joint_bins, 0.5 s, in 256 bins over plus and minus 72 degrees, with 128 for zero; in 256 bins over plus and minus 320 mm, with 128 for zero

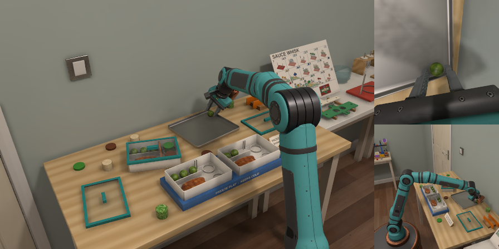R joints 19 17 90 18 51 47, 876 -216 36, 44 11 -89, 86 23 45, 37. Base. Camera -297 609 812, 74 -43 -51, -52 -85 -4

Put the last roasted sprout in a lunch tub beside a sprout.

128 128 128 128 127 128 85 128 128 128
